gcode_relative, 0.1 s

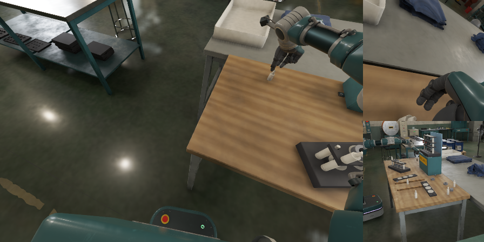R 750 -300 76, -2 -1 -100, 70 -71 -1, 34, tips 15 22 125, 23 71 126, 6 71 125, -10 40 66, -21 39 60. Base. Camera 124 9 504, 54 10 -84, 17 -99 0

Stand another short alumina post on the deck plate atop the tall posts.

G91 G1 X0.5 Y0.0 Z-12.8 A0.0 B0.0 C0.0 S34.0
